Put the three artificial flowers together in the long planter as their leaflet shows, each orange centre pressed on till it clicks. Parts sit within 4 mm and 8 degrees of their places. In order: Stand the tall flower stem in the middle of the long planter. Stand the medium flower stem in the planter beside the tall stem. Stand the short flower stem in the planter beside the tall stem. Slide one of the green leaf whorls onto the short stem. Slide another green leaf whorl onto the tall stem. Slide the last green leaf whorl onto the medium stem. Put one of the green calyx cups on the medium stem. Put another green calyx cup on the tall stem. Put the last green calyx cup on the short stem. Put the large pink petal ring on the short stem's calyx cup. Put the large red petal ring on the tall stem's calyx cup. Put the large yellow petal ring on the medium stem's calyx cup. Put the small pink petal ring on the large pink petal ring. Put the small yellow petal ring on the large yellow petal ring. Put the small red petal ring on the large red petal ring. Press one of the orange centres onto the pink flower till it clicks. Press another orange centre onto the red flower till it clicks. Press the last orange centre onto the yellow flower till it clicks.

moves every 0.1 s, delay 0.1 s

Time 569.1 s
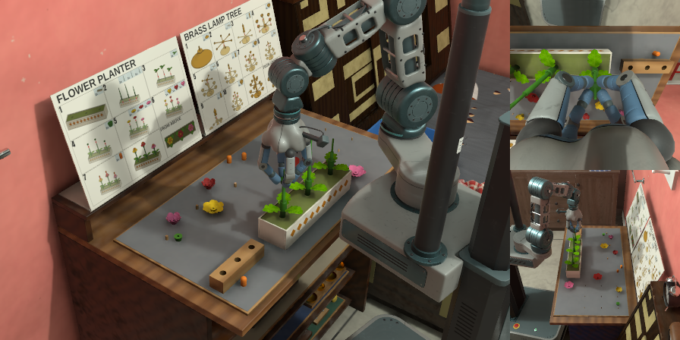C534 R519727571500600500401500484016t500484657i517500657m500518657r482500657e577626595

hold
hold
R499499500m500499500
Rt500499500i501500500m500501500r499500500
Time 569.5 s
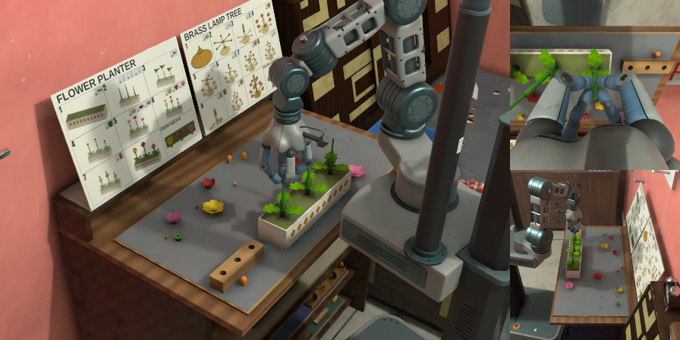C534 R519727571500600500401500484016t500484657i517500657m500518657r482500657e577626595

R500498500t500496500i504500500m500504500r496500500
R500496500t500494500i506500500m500506500r494500500
R500489500t500493500i506500500
R500480500
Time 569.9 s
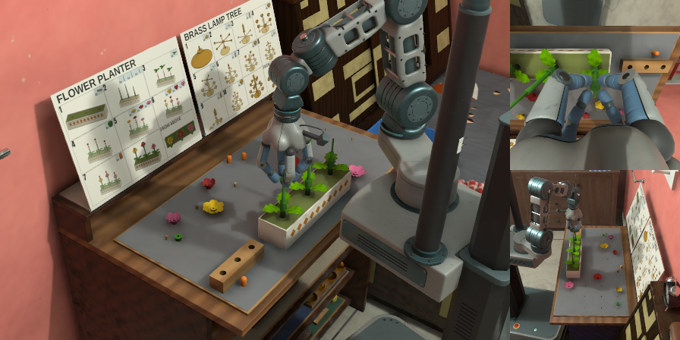C534 R519725571500600500401500484024t500479657i521500657m500522657r478500657e577626595

R498472500500499500500
R495471500500498500500
R485480499500496500500
R475492497501495500500
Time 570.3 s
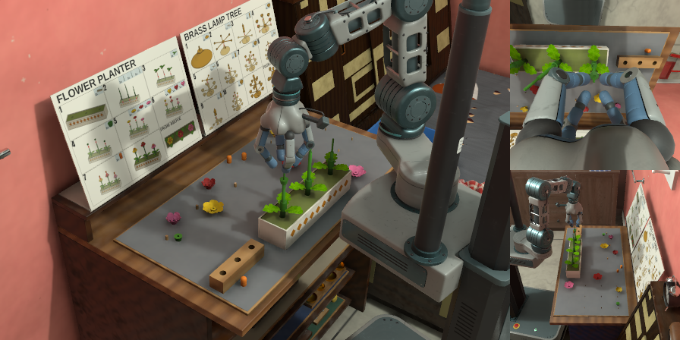C534 R517714571500600499402500482030t500476657i524500657m500524657r476500657e581625597

R464505496501493500500
R457515496500491500500
R455524497500491500500e455516488
R455531496500490501500e454519487
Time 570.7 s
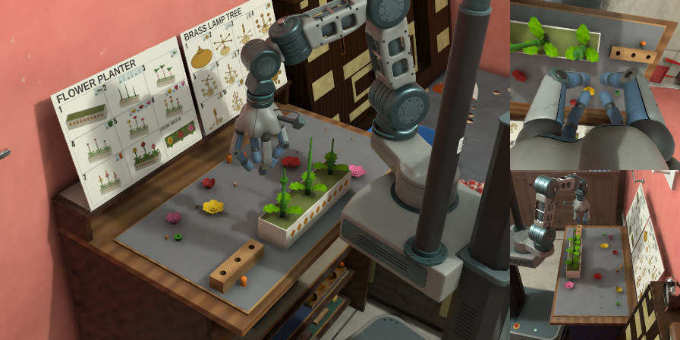C534 R502717570501600500404501471030t500475657i524500657m500524657r476500657e568627593

R456534496500490501500e455521488
R456535496500490501500
R457535496500490501500
R457535496500490502500
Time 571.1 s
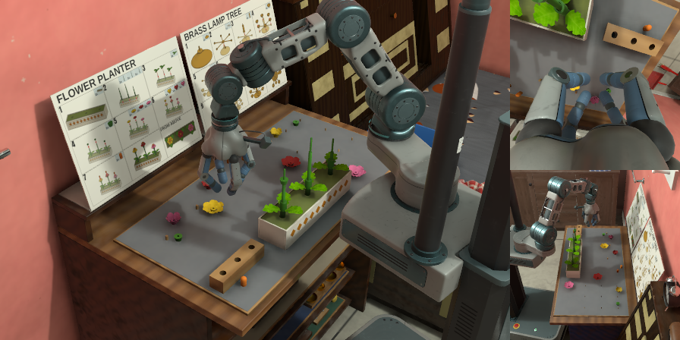C534 R483732568501600500410501457030t500475657i524500657m500524657r476500657e548636588

R457535496500490502500
R458536496500490501500
R459536496500490501500
R463534497500491501500
